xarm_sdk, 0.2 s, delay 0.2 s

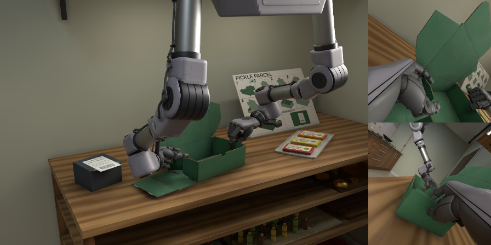R 266 -117 54, 1 51 -86, 3 86 51, 0, tips 13 54 121, 23 72 125, 5 45 61, -12 43 56, -28 40 51. L 283 112 74, -2 -97 -22, -100 0 10, 27, tips 15 -17 124, 23 -75 126, 5 -43 75, -11 -40 66, -27 -38 60. Base. Camera -748 745 525, 81 -52 -27, -54 -84 -3
right.set_servo_cartesian([265.8, -117.4, 53.9, 149.0, -0.1, 178.4])
right.set_gripper_position(0)
right.move_thumb(13.1, 54.5, 120.8)
right.move_index(22.7, 71.8, 125.1)
right.move_middle(5.0, 45.3, 60.8)
right.move_ring(-11.8, 43.3, 55.8)
right.move_little(-27.8, 40.3, 51.3)
left.set_servo_cartesian([283.2, 111.6, 73.6, 156.8, -75.8, -67.3])
left.set_gripper_position(241)
left.move_thumb(14.8, -17.0, 124.2)
left.move_index(23.0, -74.9, 125.8)
left.move_middle(5.0, -43.4, 74.7)
left.move_ring(-11.3, -40.3, 66.2)
left.move_little(-27.0, -37.7, 59.8)
base.move(0.0, 0.0, 0.0)

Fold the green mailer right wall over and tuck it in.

right.set_servo_cartesian([265.9, -116.6, 47.8, 150.3, 0.2, 178.8])
right.move_thumb(20.1, 78.3, 106.0)
right.move_index(20.6, 40.4, 112.5)
right.move_middle(5.0, 44.8, 63.6)
right.move_ring(-11.7, 42.8, 56.2)
right.move_little(-27.5, 39.9, 51.7)
left.set_servo_cartesian([283.2, 111.7, 72.6, 156.2, -75.8, -66.8])
left.set_gripper_position(245)
left.move_thumb(14.9, -16.7, 124.8)
left.move_index(23.0, -75.5, 125.1)
left.move_middle(5.0, -43.9, 74.2)
left.move_ring(-11.3, -39.9, 66.6)
left.move_little(-27.1, -37.6, 59.9)
